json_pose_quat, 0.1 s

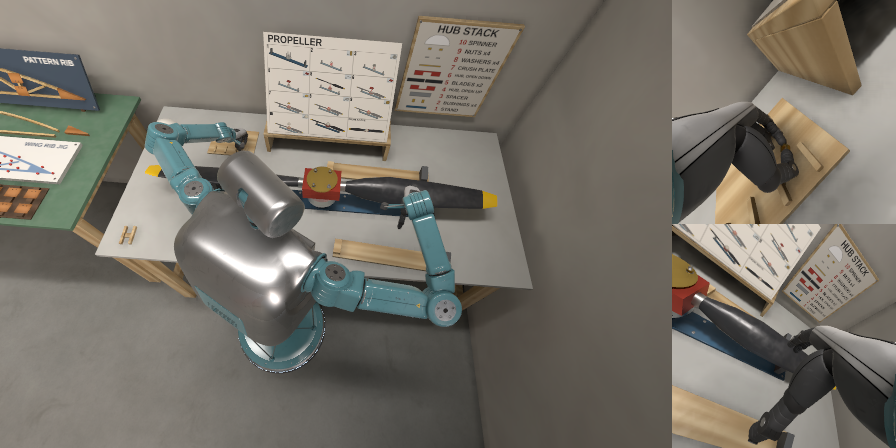R 450 -289 293, 0 0 -100, 97 26 0, 96, tips 15 -22 118, 21 115 118, 4 117 120. L 511 550 3, 1 0 -100, -94 -34 -1, 2, tips 18 -34 106, 19 -58 107, 7 -44 68. Base. Camera -155 -367 1199, 42 23 -88, 55 -83 4
{"right": {"position": [0.450, -0.289, 0.293], "rotation": [0.000, -0.608, -0.794, -0.001], "gripper": 0.096, "thumb": [0.015, -0.022, 0.118], "index": [0.021, 0.115, 0.118], "middle": [0.004, 0.117, 0.120]}, "left": {"position": [0.511, 0.550, 0.003], "rotation": [0.001, -0.819, 0.574, -0.004], "gripper": 0.002, "thumb": [0.018, -0.034, 0.106], "index": [0.019, -0.058, 0.107], "middle": [0.007, -0.044, 0.068]}, "base": [0.000, 0.000, 0.000]}

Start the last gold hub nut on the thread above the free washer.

{"right": {"position": [0.451, -0.289, 0.293], "thumb": [0.015, -0.023, 0.118]}, "left": {"position": [0.510, 0.549, 0.003], "rotation": [0.000, -0.819, 0.574, -0.002], "gripper": 0.000, "thumb": [0.019, -0.039, 0.103], "index": [0.020, -0.051, 0.104], "middle": [0.007, -0.044, 0.066]}}
